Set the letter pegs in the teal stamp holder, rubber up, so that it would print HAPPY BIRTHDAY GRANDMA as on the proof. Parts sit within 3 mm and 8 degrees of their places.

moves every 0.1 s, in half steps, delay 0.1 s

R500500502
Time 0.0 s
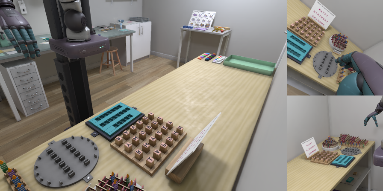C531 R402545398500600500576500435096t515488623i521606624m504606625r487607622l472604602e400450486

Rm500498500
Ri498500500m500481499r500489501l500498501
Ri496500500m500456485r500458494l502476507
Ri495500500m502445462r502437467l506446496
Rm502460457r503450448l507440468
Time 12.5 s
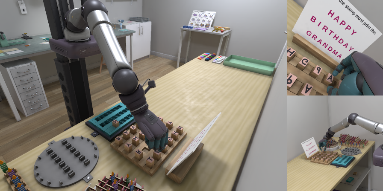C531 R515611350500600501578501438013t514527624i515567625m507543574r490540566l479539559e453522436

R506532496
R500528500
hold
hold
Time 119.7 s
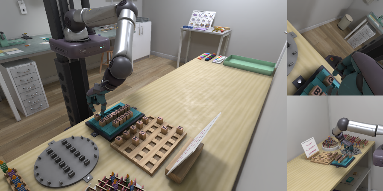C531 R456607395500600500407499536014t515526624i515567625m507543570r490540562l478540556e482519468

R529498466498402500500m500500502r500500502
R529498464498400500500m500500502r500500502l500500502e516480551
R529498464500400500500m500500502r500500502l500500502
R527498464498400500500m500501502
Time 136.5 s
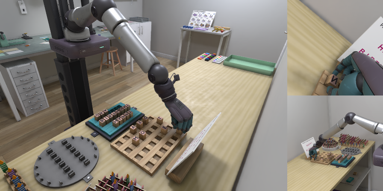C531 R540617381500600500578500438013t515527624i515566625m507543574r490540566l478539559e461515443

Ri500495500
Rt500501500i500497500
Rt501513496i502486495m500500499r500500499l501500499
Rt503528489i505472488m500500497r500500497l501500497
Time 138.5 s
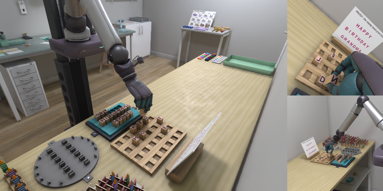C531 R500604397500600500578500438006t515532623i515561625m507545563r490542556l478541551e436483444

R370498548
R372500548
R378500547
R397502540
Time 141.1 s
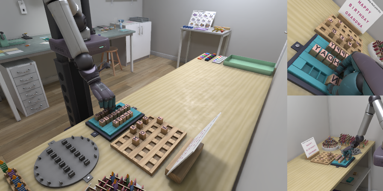C531 R464616410501600499578499438006t515532623i515561625m507545563r490542556l478541551e410483438

R498500502t501510497i502490497
R498498502t500499500i500501500r500499500
R498496504t500497500i500503500r500499500
R498484504t500497500i500503500
R498470504
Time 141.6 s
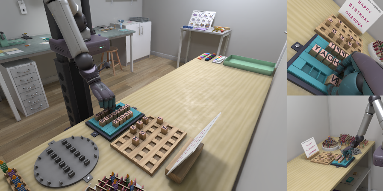C531 R463616410501600500578499438011t515529624i515565625m507545563r490542556l478541551e409482438

R504460500
R516460495
R539472489t500499500m500499503r500499502l500499501
R562486481m500499507r500499504l501497503
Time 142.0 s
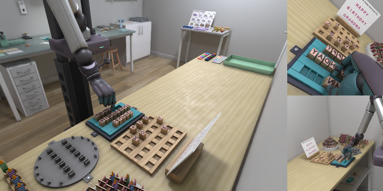C531 R465610410501600500578499438012t515528624i516566625m507545563r490541556l478541551e410478442

R582496474t500499501i500501500m500498507l501498505
R597498469m499500505r500500506
R605498466m499500505
R607498466m500501503r500500504l500500502
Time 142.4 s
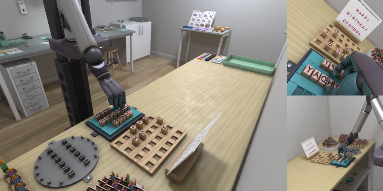C531 R477609406501600500578499438013t515527624i516567625m507543570r490540561l479539556e418479442

R607498466500500500500m500500502
R601498468m500500501r500500502l500500502
R586504473m500500501
R566514479l501500502
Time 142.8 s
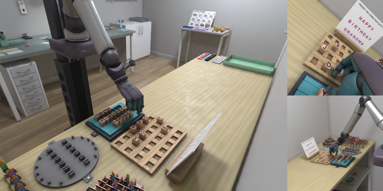C531 R498609399500600500578500438013t515526625i516567625m506543573r490540566l478539558e435485442

R541528487500502500500
R521534494
R506534498
R500526500498500500500
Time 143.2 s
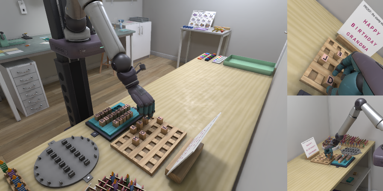C531 R506614396500600501578500437014t515527625i516567625m506543574r490540566l479539560e441490441

R498516502
hold
hold
hold
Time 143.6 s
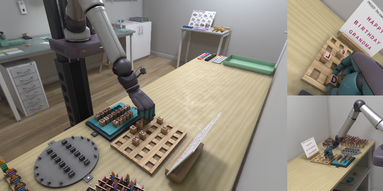C531 R506617396500600500578500438014t515526625i516567625m506543574r490540566l479539560e442492441

Rt500506500i500496500
hold
Rt500505500i500496500
Rt500507498i500494498
Rt502522492i503479492m500500498r500500497l500500498
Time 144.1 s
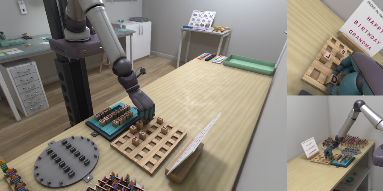C531 R506617396500600500578500438008t515531625i515565626m506543574r490540566l479539560e442492441

Rt504535483i506466483m500500497l500500497
R498496500t505538480i507463480m500500497r500500497l501500497
R498484500i507462480m500500497r500500497l501501497
R498468500i507462479m500500497r500500497
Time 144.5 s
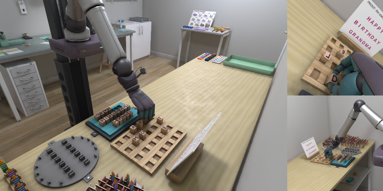C531 R505616396500600500578500438004t515534624i516564625m507543570r490540562l479539556e442491441

R498448502t505536481m500500497r500500497l500500498
R498434502500502500500m500500497r500500497l500500498
R496436504500508500500
R492448505500518500500m500500497r500501497l500501498
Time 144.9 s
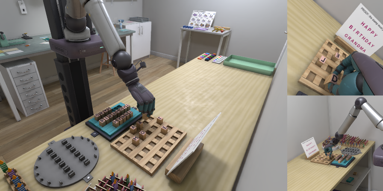C531 R505608396500600500578500437005t515534624i515564625m507544567r490540559l479540554e440487444

R485470509502532500500
R479486510500546500500
R471496514500564502500m500501498r500501499l500501499
R467498517500576502500
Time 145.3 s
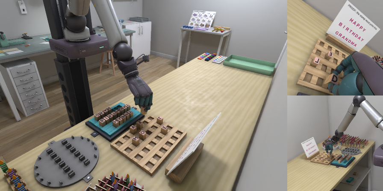C531 R503603398500600501563501423005t515534624i515564625m507544565r490541557l479541552e447480454

R463496517500586502500
R461496517498590500500m500501499r499501499
R461496517498594500500
R460494519496596502500
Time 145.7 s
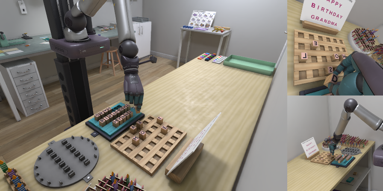C531 R496603401500600502517502401005t515534624i515563625m507545563r490542556l478541551e471483480

R462494519498596502500
R460494519498596502500
R458496519498596502500
R456500519500596502500
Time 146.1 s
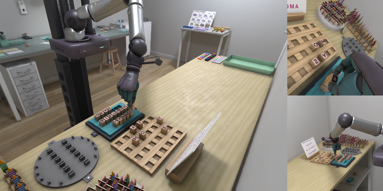C531 R489602405501600500454501411005t515534624i515563625m507545562r490542556l478541551e489508507

R456500519500596502500
R456502519502596502500
R454500519502598502500
R454500519502598502500
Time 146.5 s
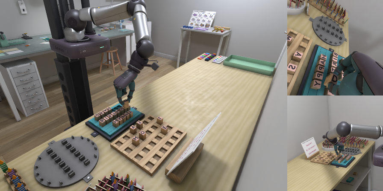C531 R482602408501600500412500452005t515534624i515563625m507545562r490542556l478541551e492519506

R454500519502596500500
R454502519502596500500
R454502519502594500500e495520431
R456500519502592500500
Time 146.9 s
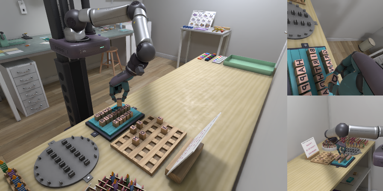C531 R475602411501600499400501508005t515534624i515563625m507545562r490542556l478541551e491522495

R461500517502584500500
R465500515502574500500
R471504512502558500500
R477508508502544500500
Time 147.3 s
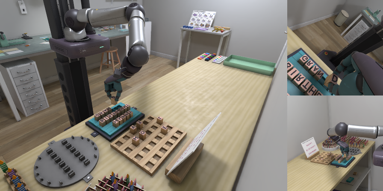C531 R469602414500600500415500552005t515534624i515563625m507545562r490542556l478541551e490523486

R486512505500526500500
R492514503500514500500
R496510502
hold
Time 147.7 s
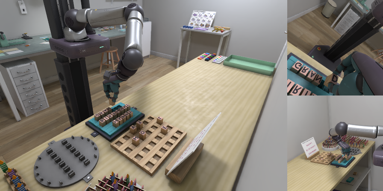C531 R467605415500600500422500562005t515534624i515563625m507545562r490542556l478541551e489523483

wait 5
R498500498
hold
hold
hold
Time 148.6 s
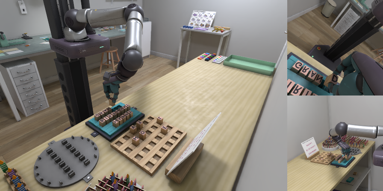C531 R467605415500600500422500562005t515534624i515563625m507545562r490542556l478541551e489524483

R498510500
R498520500502502502500
R498532500
R498534500
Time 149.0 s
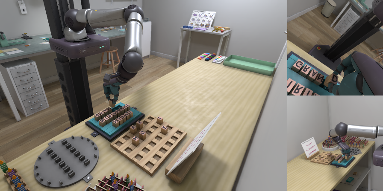C531 R468607415499600500422499563005t515534624i515563625m507545562r490542556l478541551e489524482

R498532500e500528494
R498526500500500500500
R496524500
R498524500
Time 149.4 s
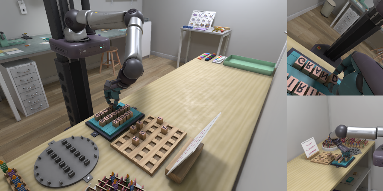C531 R467613415498600501422498563005t515534624i515563625m507545562r490542556l478541551e489530481

R498524500
R498524500
R498518500
R498514500
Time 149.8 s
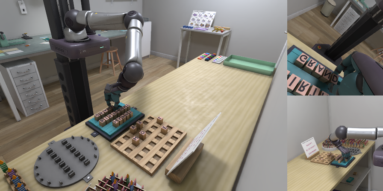C531 R467616415498600501422498563005t515534623i515563625m507545562r490542556l478541551e489531480

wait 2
R498506500t503519493i504479492
R498500500t500499500i500499500
R496498502t500498500i500502500
R496494502t500497500i500503500
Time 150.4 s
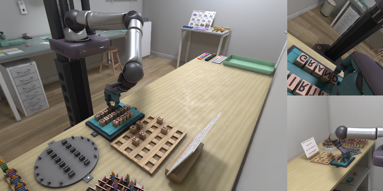C531 R468616415498600501422498563008t515532624i516565625m507545562r490542556l478541551e489531480

R496480502i500502500
R496464500
R498454498500496500500i500498500
R500454494500490500500
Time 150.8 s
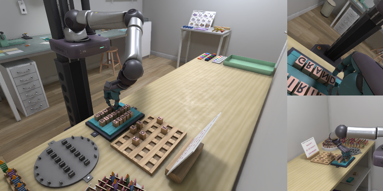C531 R467611415499600501422498563011t515530624i515567625m507545562r490542556l478541551e489528481

R507468489500476500500t500497500i500499500m500499505r500498503l500499503
R512482481500462500500m500499506r500498506e506504521
R516494471500444500500t500497501i499501500m500500506r500498506l501497504
R519498461500432500500m500498505r500500502l501499504
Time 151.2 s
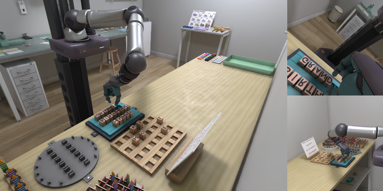C531 R469607412498600501411498545013t515527624i515566625m507544568r490540561l478540555e490527484

R524500454500418500500i500501500m500499504r500500502l501499504
R528500450498408500500m499499504r500500502l500501503
R530500448498402498500l500500502e511502545
R530498448498400498500r500500502e509496543
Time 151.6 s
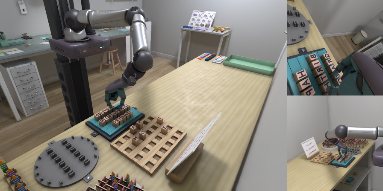C531 R473607404499600500400499502014t515526625i515567625m506543573r490540564l478539558e491527488

R530498446500400500500m500501501r500500502e503484532
R530498446500400500500m500501501e500474522
R530498446500402500500
R528498446498402498500
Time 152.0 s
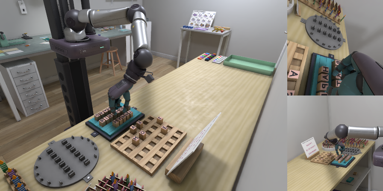C531 R480607393499600500421499438014t515526625i515567625m506543574r490540566l478539559e491523495

R528500446498400498500
R528500446498400498500
R528500446500400498500
R528500446500402498500
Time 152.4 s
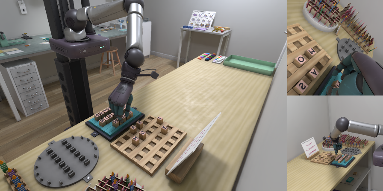C531 R485608385499600500463500407014t515526625i515567625m506543574r490540566l478539559e489513490

R526498448500404498500
R528496448498406498500
R528494450498410496500
R530492450498412496500
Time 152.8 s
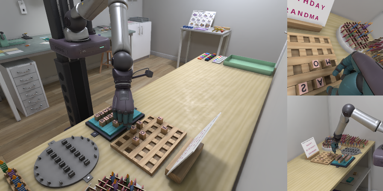C531 R490609376498600501527501404014t515526625i515567625m506543574r490540566l478539559e464492458

R528490452500416496500
R526488454500424496500
R519496461500438496500
R512508471500452496500
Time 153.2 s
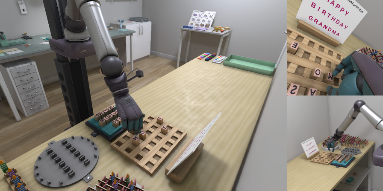C531 R495608368499600500568501426014t515526625i515567625m506543574r490540566l478539559e436494437

R507524483500468496500
R503536490500482496500
R500540496500492498500
R500536500
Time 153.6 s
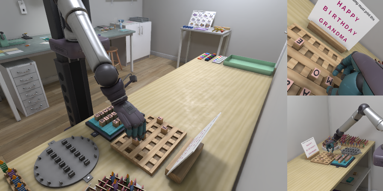C531 R496612365500600500578500437014t515526625i515567625m506543574r490540566l478539559e429501430

R500524502
hold
hold
hold
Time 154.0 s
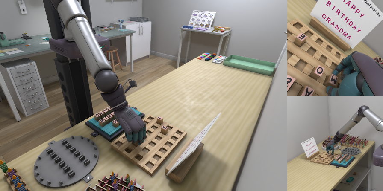C531 R496617365500600500578500437014t515526625i515567625m506543574r490540566l478539559e429506429

hold
hold
hold
R500498504
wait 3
Rt501506500i500496500
hold
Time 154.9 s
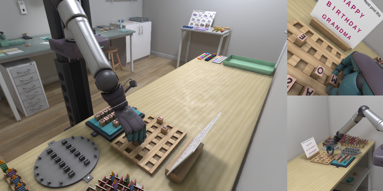C531 R496617365500600500578500437012t515528625i516567625m506543574r490540566l478539559e429506429

Rt500505500i500496500
Rt500501500i500499500
Rt501516495i502484495m500500499r500500499l501500499
Rt503531487i505470487m500500497r500500497l501500497
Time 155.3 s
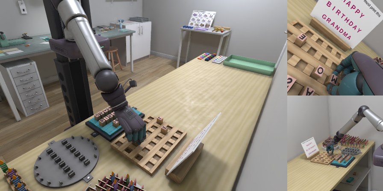C531 R496617365500600500578500437007t515532625i516564625m506544574r490540566l479539559e429506429

R500496502t505539479i507462479
R500482502t505538480i507463480m500500497r500500497l501500497
R500466502t505538480i507462479m500500497r500500497
R498446500m500500497l500501498
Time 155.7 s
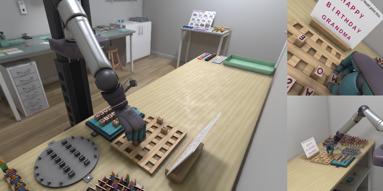C531 R496614365500600500578500437005t515534624i516564625m506544570r490540562l479539555e429504429

R498436502500502500500i507461479m500500497r500500497l500500498
R495436508500510500500
R493448515500518500500t506537481m500500497r500501497l500501498
R490470523500534500500
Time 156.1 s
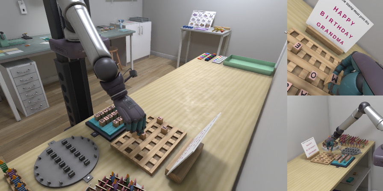C531 R496605365500600500576500435005t514534624i516564625m506544567r490540559l479539553e429498432

R486488531500548500500m500500497
R483498543500564502500m500501498r500501499l500501499
R476500548500576502500
R474496552500586502500
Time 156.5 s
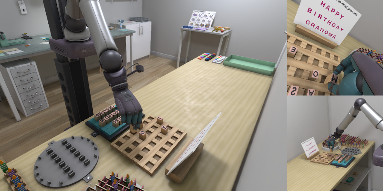C531 R493603373500600501548501412005t515534624i516564625m506545564r490541557l478541552e448487448

R472494552498592500500m500501499r500501499e678530666
R472494554498594502500
R472494556498596502500
R474494556498596502500
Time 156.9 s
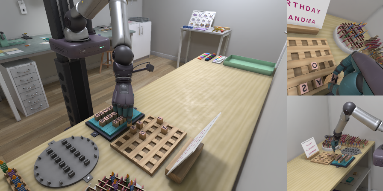C531 R489603381501600501501501400005t515534624i516564625m506546563r490542556l478541551e470490469

R474494556498596502500
R473496558498596502500
R471498558500598502500
R471500558502598502500
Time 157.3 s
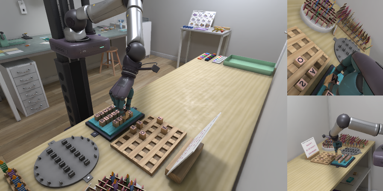C531 R484602392501600500440500420005t515534624i516564625m506546563r490542556l478541551e489511495

R469502558502598502500
R469502558502596502500
R469502558502596502500
R467502558502596502500
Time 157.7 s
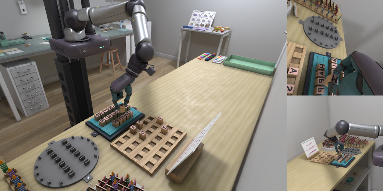C531 R480602400501600499409501459005t515534624i516564625m506546563r490542556l478541551e491517497

R467502558504596502500
R469502558504596500500
R470502556504594500500e493506461
R472502552502584500500e495504467
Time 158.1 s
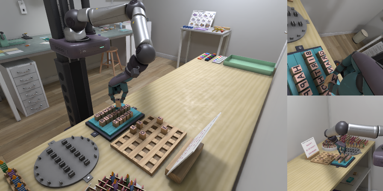C531 R475602410500600499401500516005t515534624i516564625m506546563r490542556l478541551e490520492

R474502544502572500500e494500473
R481506535502556500500e494498475
R484510525502542500500e496504480
R489512515502526500500
